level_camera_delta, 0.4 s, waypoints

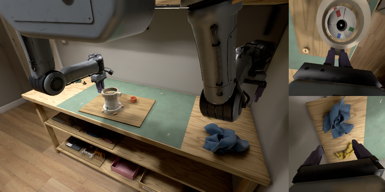R 451 339 571, 0 100 0, -91 0 42, 94. L -290 450 844, 0 100 0, -36 0 -93, 17. Base. Camera 598, 0 51 86, 100 0 0

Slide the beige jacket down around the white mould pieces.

R500500500 L500513500500500499483 B500500500
